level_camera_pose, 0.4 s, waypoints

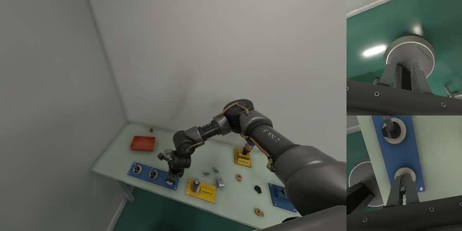R -16 697 290, -22 97 6, 29 0 96, 7. L -283 729 -1, 0 100 0, 74 0 67, 30. Base. Camera 748, 0 67 74, 100 0 0
R496674322478597506529500596007 L429682250500600500574500567030 B500500500

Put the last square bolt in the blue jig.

R496675323478597506529500596000
